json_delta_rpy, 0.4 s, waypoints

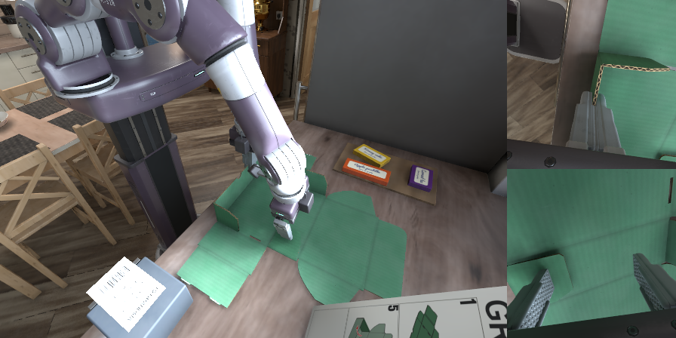R 546 -83 36, 7 30 -95, -5 95 30, 94. L 370 -8 62, 0 1 -100, 100 3 0, 2. Base. Camera 653 -429 497, -41 63 -66, 85 53 -2

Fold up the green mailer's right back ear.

{"right": {"position": {"x": 0.4, "y": -14.0, "z": 24.7}, "rotation": {"roll": 0.7, "pitch": 0.1, "yaw": 0.0}}, "left": {"position": {"x": 0.7, "y": -0.1, "z": -0.7}, "rotation": {"roll": -0.1, "pitch": 0.4, "yaw": -0.3}, "grip": 0.00}, "base": {"forward": 0.0, "left": 0.1, "turn_left": 0.0}}
